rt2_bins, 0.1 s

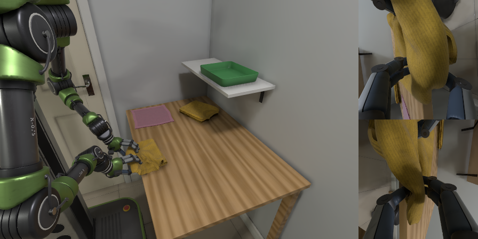R 281 -46 806, 87 32 -37, 35 12 93, 4, tips 0 -14 146, 12 9 146, -12 7 147. L 286 71 780, 82 -37 -43, -40 18 -90, 32, tips 0 33 145, 12 -16 143, -12 -17 143. Base. Camera 269 -745 1457, 27 81 -52, 94 -33 -3

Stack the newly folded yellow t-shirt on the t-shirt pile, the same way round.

0 127 128 128 128 128 128 255 128 128 128 128 128 128 128 128 128 126 129 130 128 128 127 232 128 132 130 128 125 129 128 125 129 128 128 128
